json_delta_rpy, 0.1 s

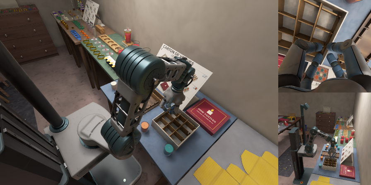R 446 -155 112, -1 1 -100, 45 89 0, 22, tips 0 -21 157, 20 0 158, 0 21 158, -21 0 157. Base. Camera 18 -337 694, 48 49 -73, 74 -67 4

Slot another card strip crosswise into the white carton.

{"arm": {"position": {"x": 2.5, "y": 8.6, "z": -0.1}, "rotation": {"roll": 0.0, "pitch": -0.3, "yaw": 4.5}}}
